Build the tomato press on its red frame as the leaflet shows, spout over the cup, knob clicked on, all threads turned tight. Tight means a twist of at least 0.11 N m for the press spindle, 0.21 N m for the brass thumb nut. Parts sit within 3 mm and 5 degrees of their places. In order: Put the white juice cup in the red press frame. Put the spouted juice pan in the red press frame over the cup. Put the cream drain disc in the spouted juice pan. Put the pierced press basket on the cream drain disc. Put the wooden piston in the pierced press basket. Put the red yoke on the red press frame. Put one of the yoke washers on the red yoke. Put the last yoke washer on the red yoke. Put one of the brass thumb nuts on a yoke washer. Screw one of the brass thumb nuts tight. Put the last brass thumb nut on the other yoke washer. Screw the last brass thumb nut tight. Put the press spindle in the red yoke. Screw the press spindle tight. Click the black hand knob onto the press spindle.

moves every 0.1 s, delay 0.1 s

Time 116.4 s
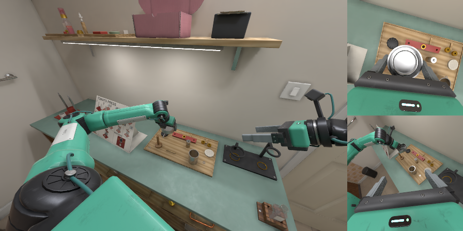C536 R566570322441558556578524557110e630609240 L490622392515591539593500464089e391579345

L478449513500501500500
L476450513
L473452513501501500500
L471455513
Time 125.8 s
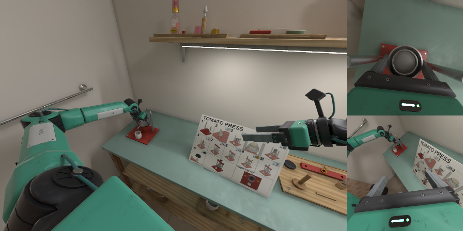C536 R566570322441558556578525557110e631609240 L443643426519591538590499457089e377572333

L500502499
L500502498
L500501498
L500501499
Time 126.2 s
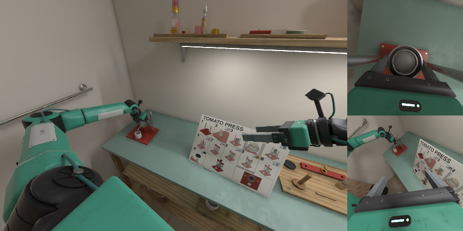C536 R566570322441558556578525557110e631609240 L443645426519591538590499457089e377572333

L500501499
L501502498
L501501498
hold
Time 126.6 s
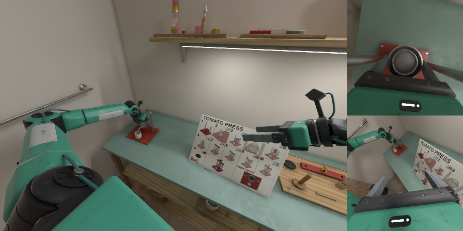C536 R566570322441558556578524557110e631609240 L444647426518591538590499457089e378573333

L500498499
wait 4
L500499499
hold
hold
L500500499500500500510
L500500499500500500506
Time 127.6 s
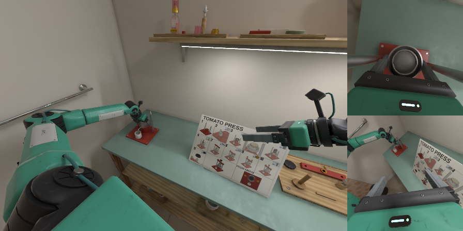C536 R566570322441558556578524557110e631609240 L443647426518591538590499457091e378573333

hold
hold
L501498498
hold
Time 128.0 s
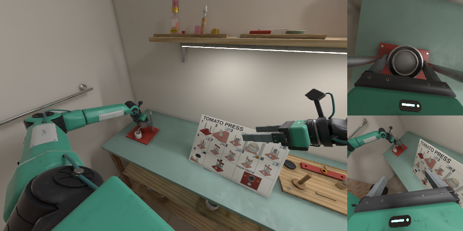C536 R566570322441558556578525557110e631609240 L443647426519591538590499457095e378573333

hold
hold
L500493499
L500487499
L500480499
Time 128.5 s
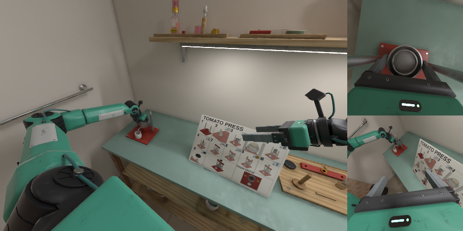C536 R566570322441558556578525557110e631609240 L444645426518591538590499457095e378573333

L500475497
L497470492
L495466487
L492459481501499502500
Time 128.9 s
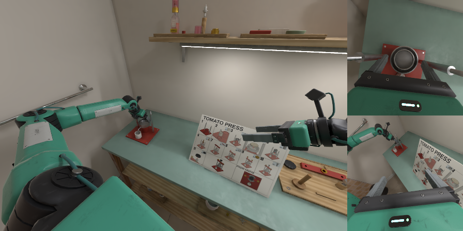C536 R566570322441558556578525557110e631609240 L442633424518591538590500457095e374568330

L491452478501498504500
L491448476500496507500
L492448475499494508500
L496448475500493507500
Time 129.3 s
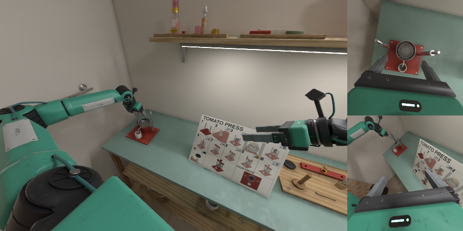C536 R566569322441558556578524557110e631609241 L439613415509592539592508463095e370560325

L502449475500492506500
L512452473500490503500
L523457473499490500500
L535465475499490496500
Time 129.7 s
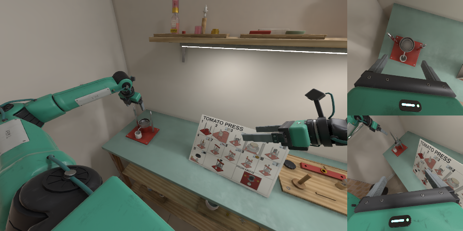C536 R566570322441558556578524557110e631609241 L443593404499592540596512475095e371560326

L544473478499489493500e523516530
L550482480499489491500
L551487482499490491500
L543494486498491492500
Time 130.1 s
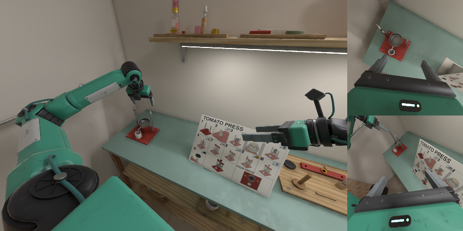C536 R566570322441558556578525557110e631609240 L462585396504592539600500490095e381567337

L532497490498493494500
R500499498 L519498493499496497500
L510498496500498498500
hold
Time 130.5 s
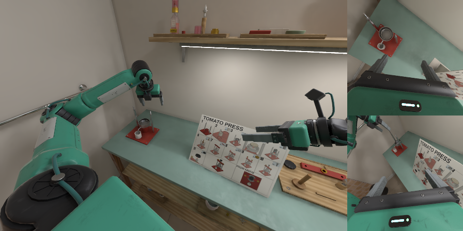C536 R566570322441558556578524557110e630609240 L472584393506592538600494498095e388570343

L501499498
hold
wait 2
B501497500
B502492500
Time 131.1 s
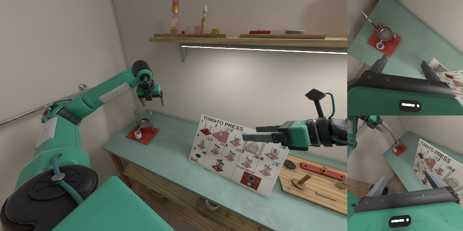C536 R566570322441558556578524557110e631609240 L472584393507592538600494498095e388570343

B504486500
B506480500
B507474500
B508468500
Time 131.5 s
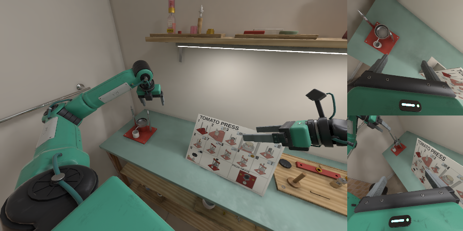C536 R567570322441558556578524557110e631609240 L472584393507592538600494498095e388570343

B510463500
B512458500
B513453500
B514449500
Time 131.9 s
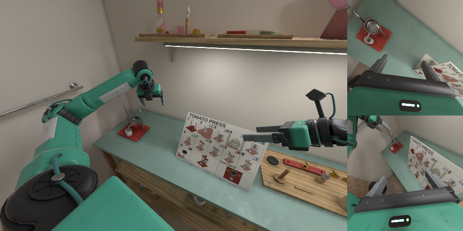C536 R567570322441558556578524557110e631609240 L472584393507592538600494498095e388570343

B515445500
B516441500
B518437500
B519434500
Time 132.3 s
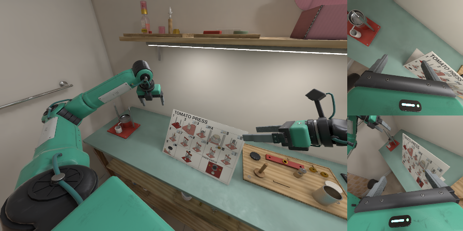C536 R566569322441558556578524557110e631609240 L472584393507592538600494498095e388570343

B519432500
B519430500
B520428500
B520427500
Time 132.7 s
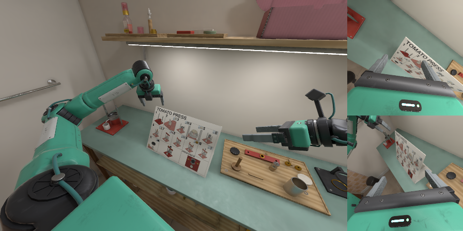C536 R566570322441558556578524557110e631609240 L472584393507592538600494498095e388570343

B520427500
B520427500
B520427500
B520428500
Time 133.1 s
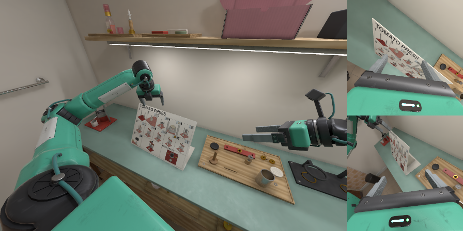C536 R566570322441558556578525557110e630609240 L472584393507592538600494498095e388570343

B519429500
B519431500
B518434500
B518437500
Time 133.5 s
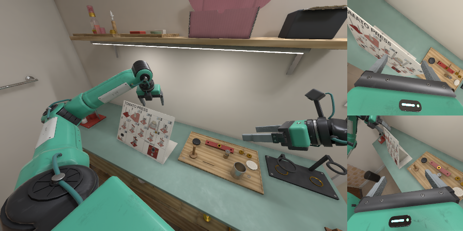C536 R566570322441558556578525557110e630609241 L472584393507592538600494498095e387570343

B516440500
B515444500
B514448500
B514452500
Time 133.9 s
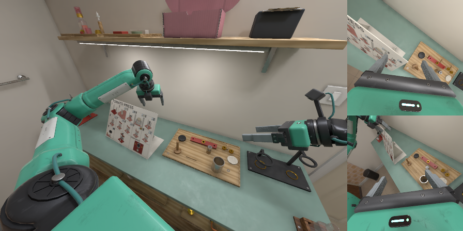C536 R566570322441558556578525557110e630609241 L472584393507592538600494498095e387570343

B512457500
B511462500
B509467500
B507473500
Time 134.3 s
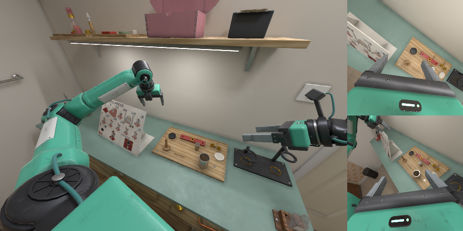C536 R566570322441558556578525557110e630609241 L472584393506592538600494498095e387570343

B505479500
B504485500
B503491500
hold
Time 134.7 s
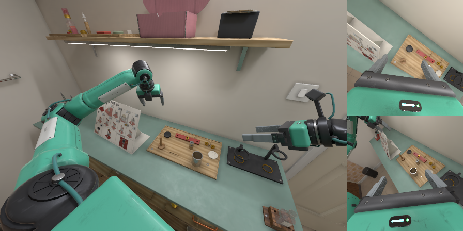C536 R566570322441558556578525557110e630609241 L472584393506592538600494498095e387570343

hold
hold
hold
hold
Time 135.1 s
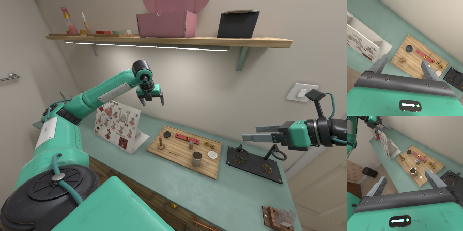C536 R566570322441558556578524557110e631609240 L472584393507592538600494498095e388570343

L502499498
L508499497500498499500
L516499495500496497496
L531500492499493494500
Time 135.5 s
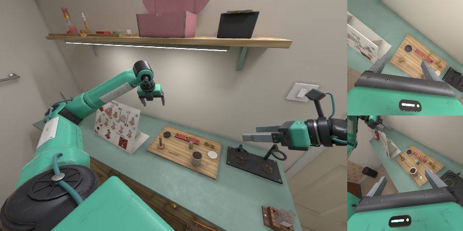C536 R566570322441558556578524557110e631609240 L475584393507592538600492500091e390571345

L544502489498491492497
L552505487497489491500
L554507487497488491496e542511522
L555510487497488491500e543510520
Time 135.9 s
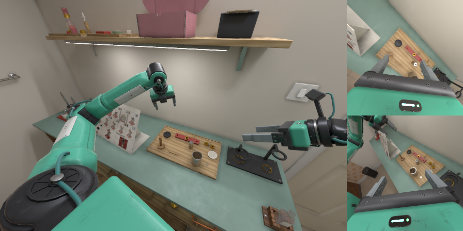C536 R566570322441558556578525557110e630609240 L495586388513592536597480516084e405576354

L554512487497488491496e543512517
L553515487497489491500
L552518488497489491497
L551522487497489491500
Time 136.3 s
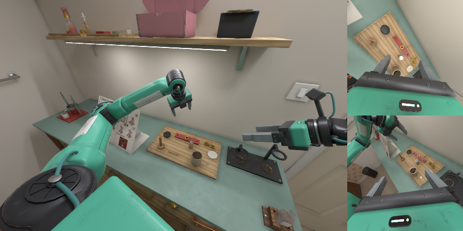C536 R566569322441558556578524557110e630609241 L518593383519592534589469533077e423582360

L549525487496490492497
L545530487496490493500
L542533487496491494500
L538538486493492497500
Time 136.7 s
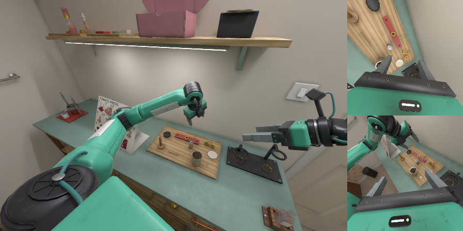C536 R566569322441558556578524557110e630609241 L537606378523592532580463548074e439591361

L533541485490492501500
L529544484487493505500
L526545484486494507500
L523546484486495509500
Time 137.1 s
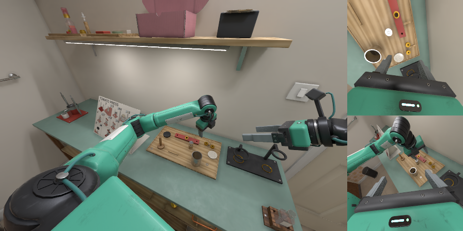C536 R566569322441558556578524557110e630609241 L550624372515597517575478562074e453600358

L521546484487496510500
L520547485489498509500
L520545487492500507500
L516536490496500504500
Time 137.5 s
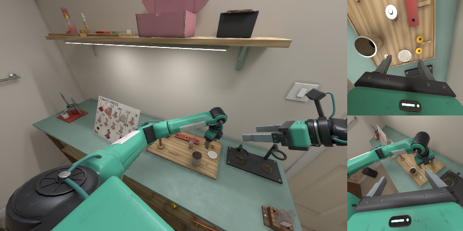C536 R566569322441558556578525557110e630609241 L559644366501600501575499566074e467606354

L512526492
L506515495
L503507498
hold
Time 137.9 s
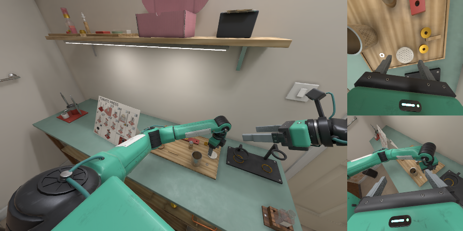C536 R566569322441558556578524557110e630609241 L563653364500600500575500567074e471609352

L500500499
hold
hold
hold
hold
L499499500
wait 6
L498502499
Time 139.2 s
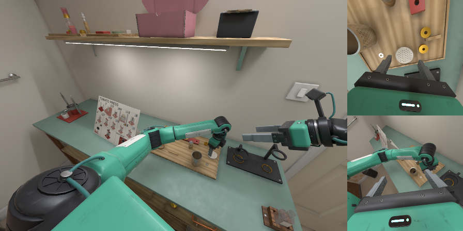C536 R566569322441558556578525557110e630609241 L563653364500600500575500567074e471609351

L498507499
L498513498
L499517498
L499515499
